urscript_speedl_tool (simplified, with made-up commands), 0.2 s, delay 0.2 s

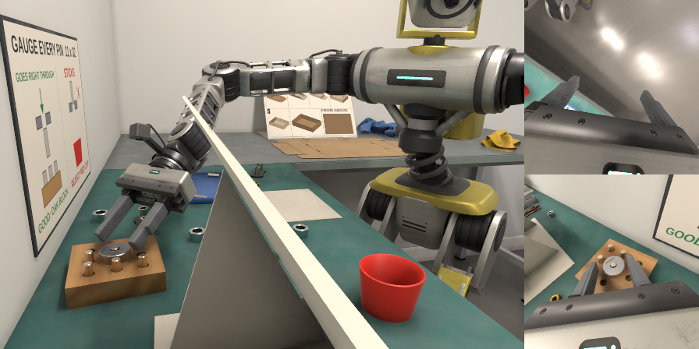R -194 236 484, -34 50 -80, -92 0 39, 50. L 505 136 316, 0 100 0, 71 0 -70, 110. Base. Camera 1096, 1 28 96, 100 -3 0

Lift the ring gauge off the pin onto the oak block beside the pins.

right: speedl(in_tool([-0.008, -0.001, 0.013, 0.00, -0.20, 0.00]), a=5)
right: rq_move(135)
left: speedl(in_tool([0.000, 0.000, 0.000, 0.00, 0.00, 0.00]), a=5)
left: rq_move(0)
set_base([0.000, 0.000, 0.00])
